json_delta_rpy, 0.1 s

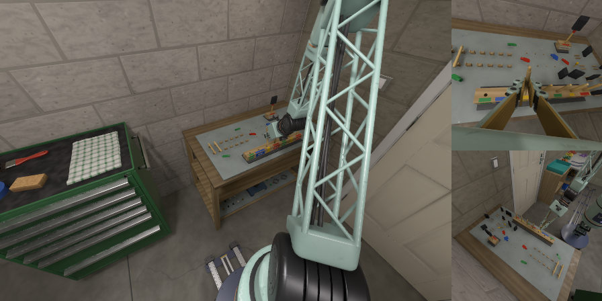R 671 -474 164, 62 -21 -76, -20 -97 11, 9. Base. Camera 51 171 860, 63 -34 -70, -48 -88 0

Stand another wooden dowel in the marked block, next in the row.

{"arm": {"position": {"x": -2.0, "y": -2.0, "z": -5.1}, "rotation": {"roll": 0.7, "pitch": -3.7, "yaw": -0.5}, "grip": 0.00}}
